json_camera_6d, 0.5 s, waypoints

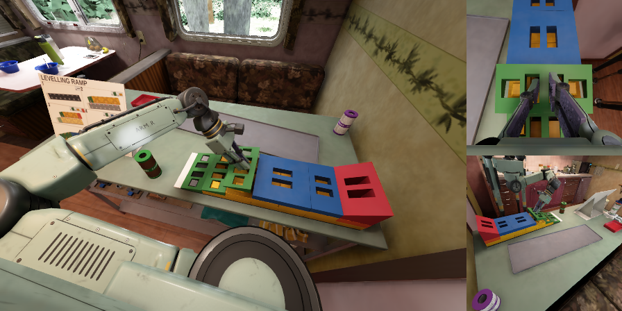R 33 24 527, 57 63 52, -26 74 -62, 17. Base. Head 14 50. Camera 543, 0 -64 -77
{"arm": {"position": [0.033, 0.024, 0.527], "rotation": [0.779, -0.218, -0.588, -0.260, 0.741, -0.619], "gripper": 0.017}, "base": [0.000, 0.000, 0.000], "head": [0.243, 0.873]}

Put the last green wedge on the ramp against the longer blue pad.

{"arm": {"position": [0.035, 0.032, 0.534], "rotation": [0.784, -0.229, -0.577, -0.240, 0.745, -0.623], "gripper": 0.000}, "base": [0.000, 0.000, 0.000], "head": [0.242, 0.873]}
